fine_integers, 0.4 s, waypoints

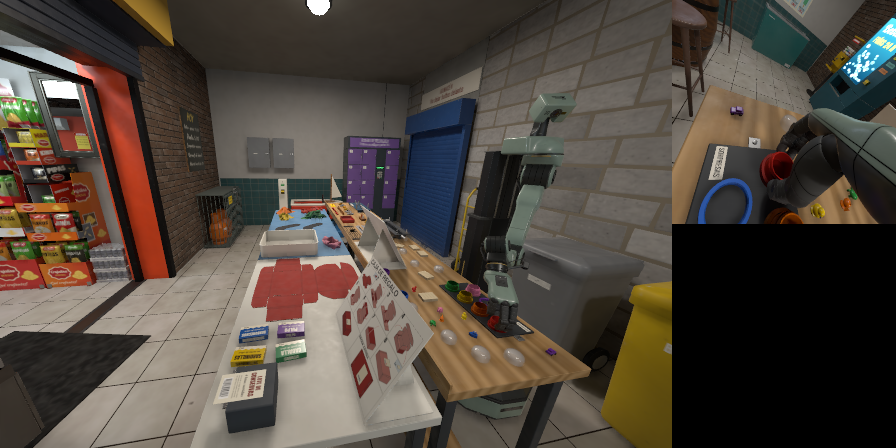R 482 -463 37, 0 0 -100, 88 -47 0, 43, tips 20 24 149, 31 86 150, 9 86 150, -13 50 69. Base. Camera 1046 -1124 565, -95 14 -28, 14 99 2
48158,-46292,3693,26938,16156,33,4319,2013,2352,14889,3084,8607,15000,851,8556,15047,-1332,5004,6943,0,0,0

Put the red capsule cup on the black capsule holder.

48166,-46304,3665,26935,16153,30,5325,1999,1812,14887,3112,9144,15000,854,9158,15046,-1331,4955,7038,12,0,-4
